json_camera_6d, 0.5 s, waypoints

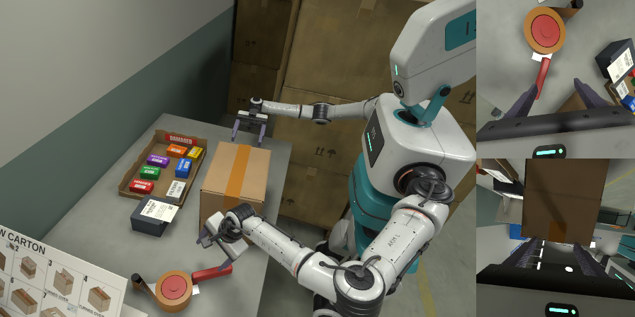R 33 -74 1188, -19 66 -72, 98 19 -8, 95. L -84 296 925, -36 58 73, -65 -72 25, 95. Base. Camera 911, 10 -78 -62
{"right": {"position": [0.033, -0.074, 1.188], "rotation": [-0.086, 0.722, 0.686, 0.978, 0.191, -0.078], "gripper": 0.095}, "left": {"position": [-0.084, 0.296, 0.925], "rotation": [-0.670, 0.390, -0.631, -0.652, -0.716, 0.249], "gripper": 0.095}, "base": [0.000, 0.000, 0.000]}

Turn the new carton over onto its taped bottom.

{"right": {"position": [0.032, -0.051, 1.218], "rotation": [-0.062, 0.642, 0.764, 0.980, 0.186, -0.077], "gripper": 0.095}, "left": {"position": [-0.066, 0.265, 0.935], "rotation": [-0.529, 0.726, -0.439, -0.808, -0.589, 0.000], "gripper": 0.095}, "base": [0.000, 0.000, 0.000]}
